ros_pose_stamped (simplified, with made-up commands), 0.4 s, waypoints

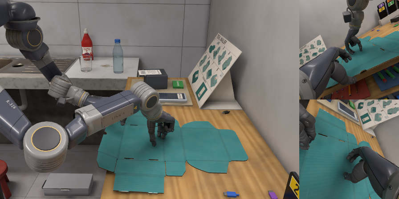R 581 -4 818, 1 0 -100, 50 87 0, 42, tips 11 20 124, 24 79 125, 6 75 125, -10 40 66, -21 39 59. L 428 38 847, 49 -17 -86, -87 0 -50, 56, tips 12 -7 124, 24 -78 125, 6 -77 125, -10 -40 66, -22 -39 60. Base. Camera 549 -839 1335, 0 92 -40, 100 0 1
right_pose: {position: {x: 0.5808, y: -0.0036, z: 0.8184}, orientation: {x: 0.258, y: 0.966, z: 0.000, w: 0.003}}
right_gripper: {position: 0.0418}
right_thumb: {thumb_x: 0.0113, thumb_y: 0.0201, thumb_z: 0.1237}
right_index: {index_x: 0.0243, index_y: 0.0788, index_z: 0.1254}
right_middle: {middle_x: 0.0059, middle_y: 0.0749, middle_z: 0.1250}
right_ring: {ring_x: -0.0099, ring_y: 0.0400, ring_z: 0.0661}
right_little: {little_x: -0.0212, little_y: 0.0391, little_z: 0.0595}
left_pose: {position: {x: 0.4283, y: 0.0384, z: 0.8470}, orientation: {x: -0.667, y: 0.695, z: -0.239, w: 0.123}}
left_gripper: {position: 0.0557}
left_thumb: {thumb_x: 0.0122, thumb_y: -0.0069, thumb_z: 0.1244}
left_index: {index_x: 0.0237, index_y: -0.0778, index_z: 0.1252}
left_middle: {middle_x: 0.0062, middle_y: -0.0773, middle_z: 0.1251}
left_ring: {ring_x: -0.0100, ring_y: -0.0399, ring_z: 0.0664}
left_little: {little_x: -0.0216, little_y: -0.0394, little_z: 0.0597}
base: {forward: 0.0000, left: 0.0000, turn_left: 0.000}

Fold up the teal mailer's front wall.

right_pose: {position: {x: 0.5794, y: -0.0047, z: 0.8077}, orientation: {x: 0.259, y: 0.966, z: 0.000, w: 0.001}}
right_gripper: {position: 0.0420}
right_thumb: {thumb_x: 0.0158, thumb_y: 0.0181, thumb_z: 0.1249}
right_index: {index_x: 0.0241, index_y: 0.0747, index_z: 0.1253}
right_middle: {middle_x: 0.0059, middle_y: 0.0751, middle_z: 0.1251}
right_ring: {ring_x: -0.0100, ring_y: 0.0400, ring_z: 0.0664}
right_little: {little_x: -0.0209, little_y: 0.0392, little_z: 0.0595}
left_pose: {position: {x: 0.4838, y: 0.0410, z: 0.8698}, orientation: {x: -0.642, y: 0.705, z: -0.301, w: 0.016}}
left_gripper: {position: 0.0346}
left_thumb: {thumb_x: 0.0170, thumb_y: -0.0235, thumb_z: 0.1234}
left_index: {index_x: 0.0237, index_y: -0.0779, index_z: 0.1259}
left_middle: {middle_x: 0.0062, middle_y: -0.0773, middle_z: 0.1252}
left_ring: {ring_x: -0.0100, ring_y: -0.0399, ring_z: 0.0667}
left_little: {little_x: -0.0215, little_y: -0.0395, little_z: 0.0596}
base: {forward: 0.0000, left: 0.0001, turn_left: -0.001}
